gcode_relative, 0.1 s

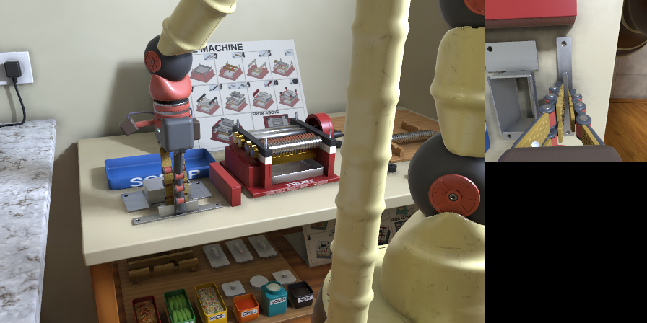R 411 299 26, -1 -1 -100, -100 -8 1, 5. Camera -359 430 432, 87 -30 -38, -32 -95 0

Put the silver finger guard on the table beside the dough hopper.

G91 G1 X-0.1 Y0.4 Z0.0 A0.0 B0.0 C0.0 S21.0
